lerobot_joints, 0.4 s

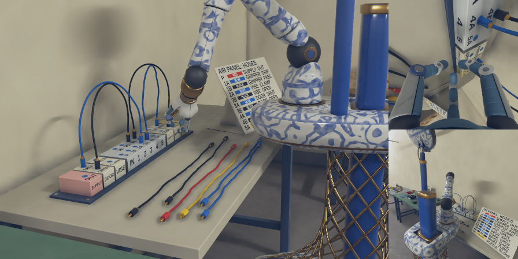R joints -29 39 4 121 -77 42 150, 486 90 105, 42 -47 -78, 52 -58 63, 24, tips 0 -20 146, 17 10 146, -17 10 147. Torso joints 595. Base. Camera -9 1560 530, 27 -92 -27, -96 -28 -3
{"j1.pos": -29.2, "j2.pos": 39.1, "j3.pos": 4.3, "j4.pos": 121.5, "j5.pos": -76.6, "j6.pos": 42.3, "j7.pos": 149.8, "grip.pos": 17, "thumb_x.pos": 0.0, "thumb_y.pos": -20.1, "thumb_z.pos": 146.5, "index_x.pos": 17.5, "index_y.pos": 9.6, "index_z.pos": 146.4, "middle_x.pos": -17.2, "middle_y.pos": 10.4, "middle_z.pos": 146.8, "t1.pos": 594.9, "forward.pos": 0.0, "left.pos": 0.0, "turn_left.pos": 0.0}

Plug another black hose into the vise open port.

{"j1.pos": -29.2, "j2.pos": 39.0, "j3.pos": 4.2, "j4.pos": 121.6, "j5.pos": -76.6, "j6.pos": 42.2, "j7.pos": 149.8, "grip.pos": 17, "thumb_x.pos": 0.0, "thumb_y.pos": -20.4, "thumb_z.pos": 146.8, "index_x.pos": 17.4, "index_y.pos": 9.5, "index_z.pos": 146.4, "middle_x.pos": -17.5, "middle_y.pos": 10.5, "middle_z.pos": 146.5, "t1.pos": 594.9, "forward.pos": -27.4, "left.pos": 67.3, "turn_left.pos": 0.0}
